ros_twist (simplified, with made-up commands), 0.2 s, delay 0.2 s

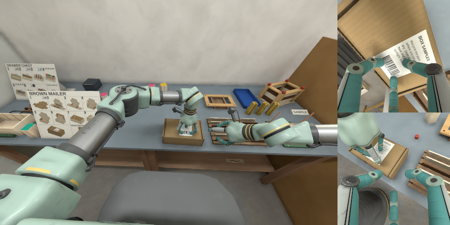R 445 -214 173, 53 41 -74, 12 -90 -41, 54, tips 0 -35 146, 30 17 147, -30 17 146. L 506 -81 92, -2 0 -100, 100 -3 -2, 43, tips 0 28 146, 26 -15 146, -26 -15 146. Base. Head 3 45. Camera 106 2 632, 71 4 -71, 5 -100 0

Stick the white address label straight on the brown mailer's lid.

right_twist: {linear: {x: 0.000, y: 0.000, z: 0.000}, angular: {x: 0.00, y: 0.00, z: 0.00}}
right_gripper: {position: 0.054}
right_thumb: {thumb_x: 0.000, thumb_y: 0.000, thumb_z: 0.000}
right_index: {index_x: 0.000, index_y: 0.000, index_z: 0.000}
right_middle: {middle_x: 0.000, middle_y: 0.000, middle_z: 0.000}
left_twist: {linear: {x: 0.003, y: 0.008, z: 0.070}, angular: {x: 0.00, y: 0.00, z: 0.00}}
left_gripper: {position: 0.046}
left_thumb: {thumb_x: 0.000, thumb_y: 0.005, thumb_z: 0.004}
left_index: {index_x: 0.000, index_y: 0.000, index_z: 0.000}
left_middle: {middle_x: 0.000, middle_y: 0.000, middle_z: 0.000}
cmd_vel: {linear: {x: 0.000, y: 0.000}, angular: {z: 0.00}}
head: {pan: 0.00, tilt: 0.00}
